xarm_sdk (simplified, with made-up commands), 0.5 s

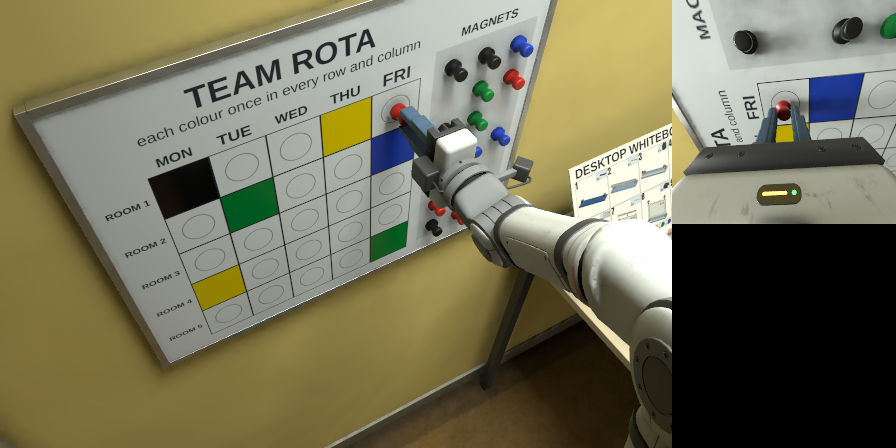R 644 78 1308, 94 33 -1, -1 0 -100, 19. Camera 19 246 1880, 63 -5 -78, -13 -99 -4
arm.set_servo_cartesian([644.1, 78.4, 1308.0, -90.5, 0.5, -70.7])
arm.set_gripper_position(150)

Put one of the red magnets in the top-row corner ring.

arm.set_servo_cartesian([653.3, 80.3, 1307.1, -90.2, 0.1, -70.6])
arm.set_gripper_position(140)
